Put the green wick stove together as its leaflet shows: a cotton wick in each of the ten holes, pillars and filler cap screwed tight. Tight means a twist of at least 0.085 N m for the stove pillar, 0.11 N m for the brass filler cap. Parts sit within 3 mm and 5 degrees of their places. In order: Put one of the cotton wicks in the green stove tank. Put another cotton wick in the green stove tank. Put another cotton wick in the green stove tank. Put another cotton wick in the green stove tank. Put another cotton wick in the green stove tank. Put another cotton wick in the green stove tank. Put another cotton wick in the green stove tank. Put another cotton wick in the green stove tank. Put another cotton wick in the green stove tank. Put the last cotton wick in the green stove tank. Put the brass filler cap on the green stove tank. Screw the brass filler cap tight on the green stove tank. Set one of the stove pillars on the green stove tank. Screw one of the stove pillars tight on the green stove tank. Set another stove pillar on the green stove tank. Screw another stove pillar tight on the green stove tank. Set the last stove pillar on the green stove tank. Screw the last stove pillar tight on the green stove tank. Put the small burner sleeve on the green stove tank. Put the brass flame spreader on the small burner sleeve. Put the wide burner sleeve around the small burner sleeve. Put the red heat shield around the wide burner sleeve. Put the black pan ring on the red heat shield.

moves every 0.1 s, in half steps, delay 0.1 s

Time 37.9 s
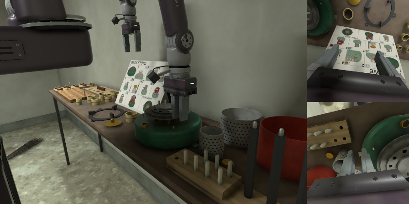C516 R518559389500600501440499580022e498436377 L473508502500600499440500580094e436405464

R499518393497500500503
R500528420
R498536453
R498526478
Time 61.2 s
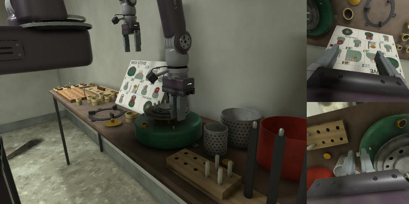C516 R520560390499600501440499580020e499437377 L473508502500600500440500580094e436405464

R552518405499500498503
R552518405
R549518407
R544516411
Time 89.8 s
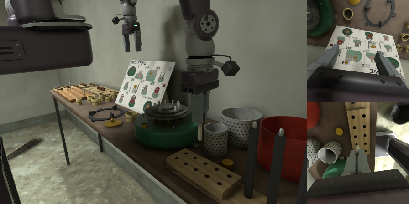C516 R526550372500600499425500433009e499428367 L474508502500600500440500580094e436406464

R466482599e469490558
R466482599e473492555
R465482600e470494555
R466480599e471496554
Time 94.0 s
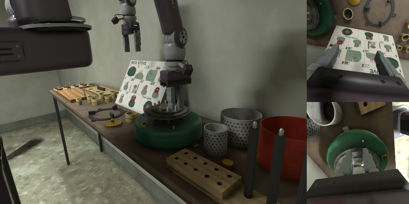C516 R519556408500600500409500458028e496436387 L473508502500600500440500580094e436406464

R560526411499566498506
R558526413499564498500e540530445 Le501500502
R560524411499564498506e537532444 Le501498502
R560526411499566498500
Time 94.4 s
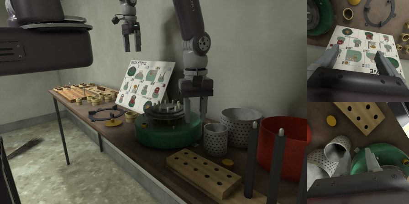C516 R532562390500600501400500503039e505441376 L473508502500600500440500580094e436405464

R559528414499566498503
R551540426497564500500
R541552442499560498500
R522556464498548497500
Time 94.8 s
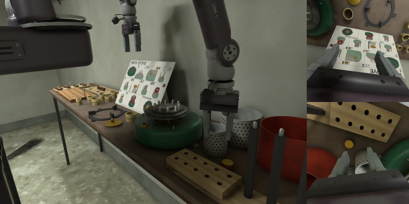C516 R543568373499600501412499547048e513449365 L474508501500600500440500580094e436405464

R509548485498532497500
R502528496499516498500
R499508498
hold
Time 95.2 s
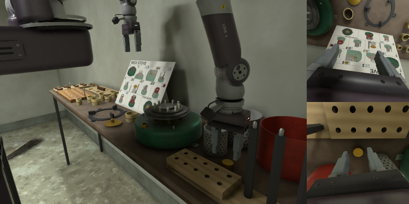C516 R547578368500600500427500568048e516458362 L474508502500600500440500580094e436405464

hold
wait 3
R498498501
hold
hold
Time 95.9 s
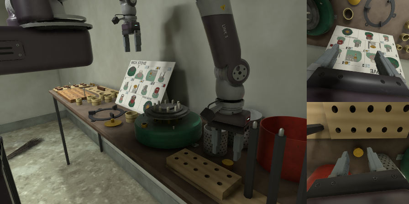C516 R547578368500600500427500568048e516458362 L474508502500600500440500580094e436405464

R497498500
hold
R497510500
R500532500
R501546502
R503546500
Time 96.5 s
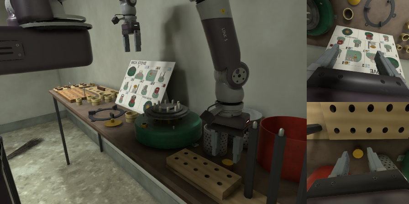C516 R547581368500600500427500568048e517461363 L473508502500600500440500580094e436405464

R500534500
R500516500
hold
hold
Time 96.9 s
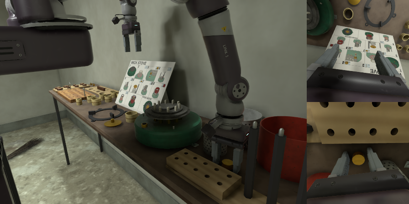C516 R547589369500600500427500568048e518468363 L474508502500600500440500580094e436405464

R497498500499500498460
R499498498500500500460
R499498498500500500460
R499498498500500500490
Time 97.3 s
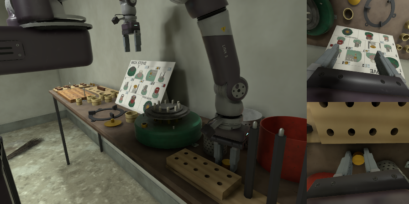C516 R547589369500600500427500568031e518468363 L474508502500600500440500580094e436405464

R497494500500500500490
R497470500500498500490
R493444503500494500500
R472432520500486500500
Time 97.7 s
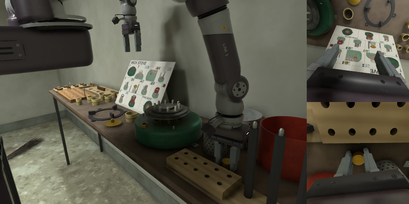C516 R547587369500600500426500568031e518466363 L474508502500600500440500580094e436405464

R448436537500480500500
R429448549500476500500
R417460556500476503500
R414468559500478503500
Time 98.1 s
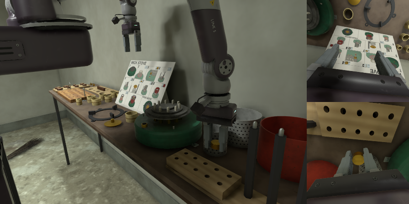C516 R537573377501600500417501556031e510450370 L473508502500600500440500580094e436405464

R417470559501478502500
R415470557501478502500e447468542
R415470558501478502500
R414468559501476502500
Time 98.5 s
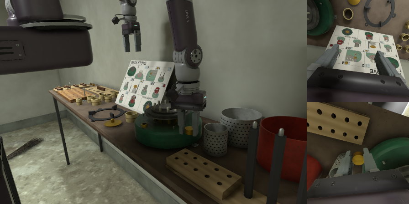C516 R522568388501600499410501544031e502444378 L474508502500600500440500580094e436405464

R415470558500476503500
R415470558500478503500
R415470558501478502500
R415468558503478503500
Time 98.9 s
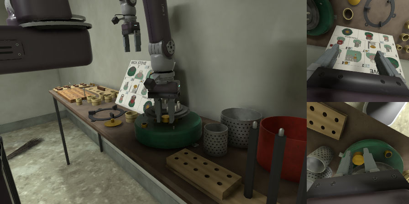C516 R505562400501600499404501529031e490438387 L473508502500600500440500580094e436405465

R418472555501478504500
R440494540500484503500
R465514523501492502500
R483514508501496502500
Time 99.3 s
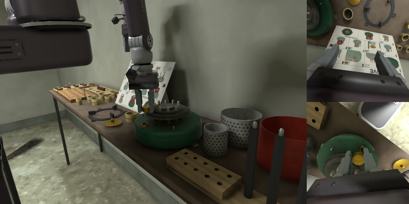C516 R490557411501600499401501515031e479433394 L473508502500600500440500580094e436405465

hold
hold
hold
hold
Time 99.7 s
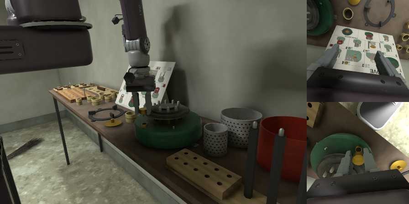C516 R488559413500600500401500514031e478435395 L473508502500600500440500580094e436405465

hold
hold
R500500497
hold
hold
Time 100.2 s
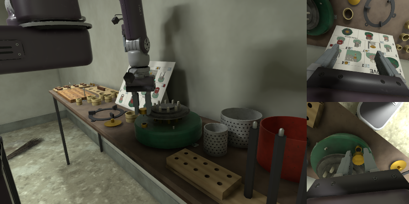C516 R488559412500600500401500514031e478435395 L473508502500600500440500580094e436405465

hold
R499514498
R497530500
R499540498
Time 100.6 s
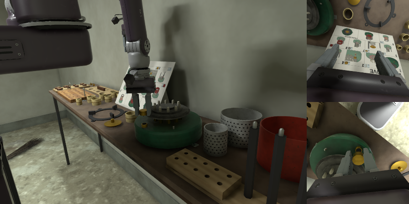C516 R488562412500600499401500514031e478436396 L473508502500600500440500580094e436405465

R500538500
R500532500
R499522498
R497516497
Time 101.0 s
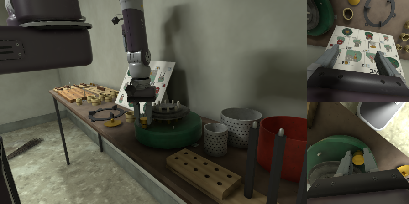C516 R488570413500600499401500514031e480445399 L473508502500600500440500580094e436405465

R499514498
R499510498
hold
hold
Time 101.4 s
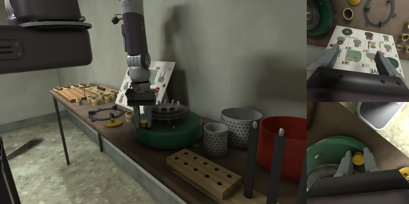C516 R488572413500600500401500514031e480446399 L473508502500600500440500580094e436405465

R497502500500550500500e496504498
R493502501500598500500
R493502503500620500500e490506498 Le500500500
R492502506500622500500e490506500
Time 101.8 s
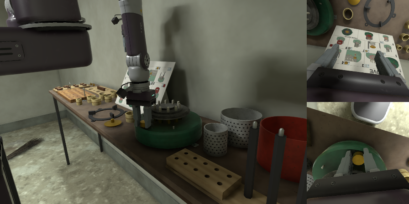C516 R487572413500600500416500555031e479446399 L473508502500600500440500580094e436406464

R495502507502622499500e493506503
R496502508502618499500e495502504
R498502507500598500500e497502502
R499502506500574500510
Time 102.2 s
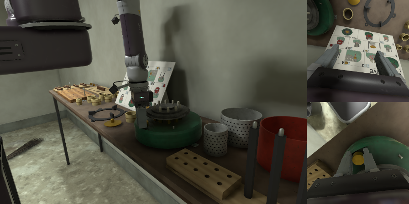C516 R486572415500600500493500600031e478447399 L473508502500600500440500580094e436406464

R500502503500542500506
R500502500500510500500
R499498493500454500500
R500498490500406500500
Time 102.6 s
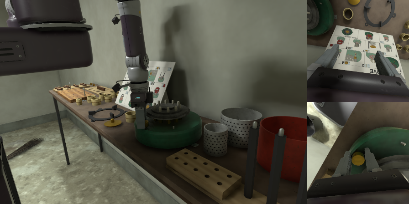C516 R486572415500600500507500600037e478448400 L474508502500600500440500580094e436406464

R501498489501382502500e505496496
R504498489501380502500e506498495
R505498491500378500500e507498497
R507498492500382500500e507500499
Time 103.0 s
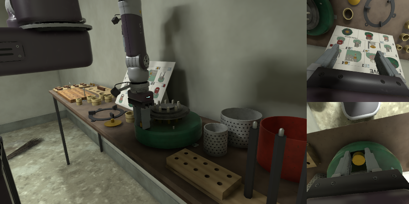C516 R486572413500600500431500573037e479447399 L473508502500600500440500580094e436406464

R506500495500402500500
R505500496500430500463
R502498496500460500500
R500498497500492500500
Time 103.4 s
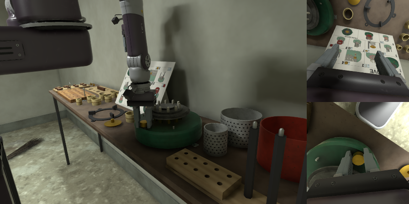C516 R488572413500600500401500517031e480447399 L473508502500600500440500580094e436405464

R496498498500546500500
R493498501500594500500
R491498502500618500500e490502498 Le502502503
R493498503500622500500e489502496
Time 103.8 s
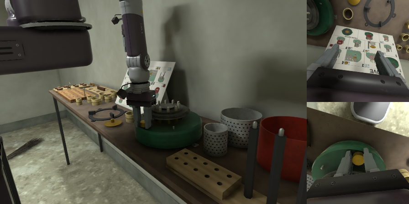C516 R487572413500600500417500556031e480447399 L473508502500600500440500580094e436405464

R494498505500620500500e493500501
R495498507499618498500e495500504
R497498505499596498500e495500504
R498498504500570500510
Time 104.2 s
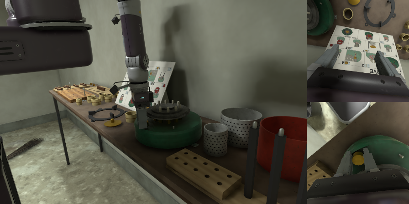C516 R486572415500600500494500600031e478447399 L473508502500600500440500580094e436406464

R498498501500540500506
R499498498500508500500
R499498496500454500500
R501498492500406500500
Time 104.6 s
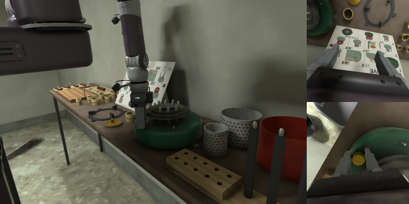C516 R486572415500600500499500600037e478447400 L473508502500600500440500580094e436406464

R501498489500382500500
R504498489500378500500e506498498
R505500491500378500500e507498497
R507500492501384502500e509498498
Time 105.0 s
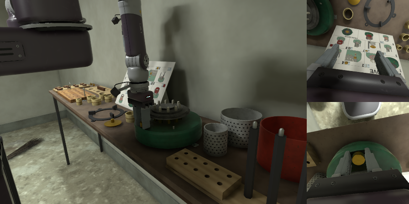C516 R487572413500600500423500564037e479447399 L473508502500600500440500580094e436406464

R505498493500404500500e507500497
R505498496500430500463e504500499
R503498497500460500500
R500500497500492500500
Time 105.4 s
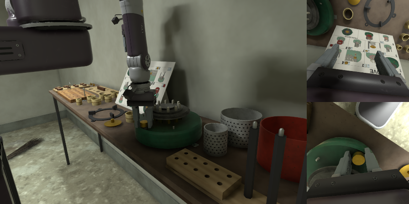C516 R488572413500600500402500517031e480447399 L473508502500600500440500580094e436405464

R496500498500546500500
R493500501500594500500e496500501
R493500503500616500500
R491498505500622500500e492502499 Le500500500
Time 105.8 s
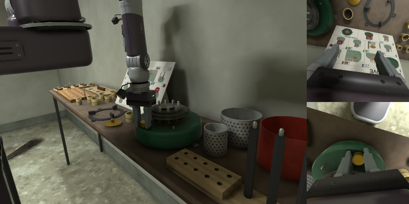C516 R487572413500600500417500555031e479447399 L473508502500600500440500580094e436405464

R495498507500622500500e492502499
R495498507499618498500e493502501
R498498507499598498500e496502501 Le500500500
R498498504500570500510
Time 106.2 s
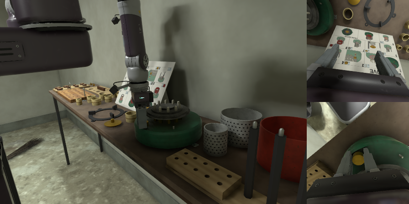C516 R486572415500600500487500599031e478447399 L473508502500600500440500580094e436406464

R500498503500540500506
R500498500500508500500
R499498496500454500500
R500498490500406500500
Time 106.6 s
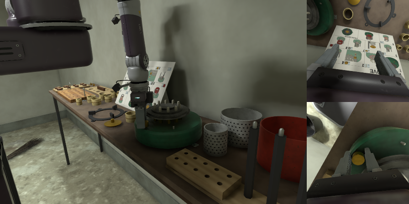C516 R486572415500600500506500600037e478447399 L473508502500600500440500580094e436405464

R503498488500384500500
R504500489500376500500
R505500491501378502500e509498498
R505500491501384502500e507498497
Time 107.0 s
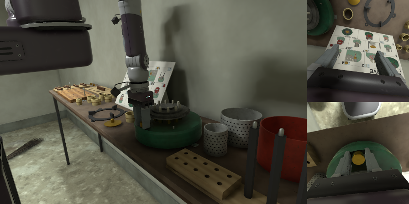C516 R487572413500600500423500564037e479447400 L473508502500600500440500580094e436406464

R506498495500404500500e506498498
R505498496500428500463e506498501
R503498497500458500500
R500498497500492500500
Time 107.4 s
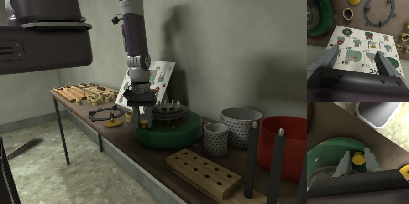C516 R488572413500600500401500515031e480447399 L473508502500600500440500580094e436405464

R497498500500546500500
R493498501499594498500e492502499
R493498503499618498500
R492498506502622499500
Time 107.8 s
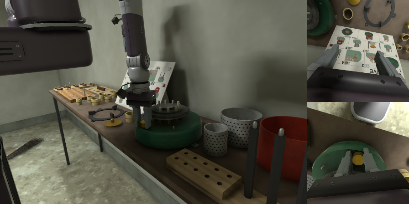C516 R487572413500600499416500555031e480447399 L473508502500600500440500580094e436406464

R495498507502622499500
R496498508500616500500
R498498507500596500500e493502498 Le501500502
R498498504500572500510
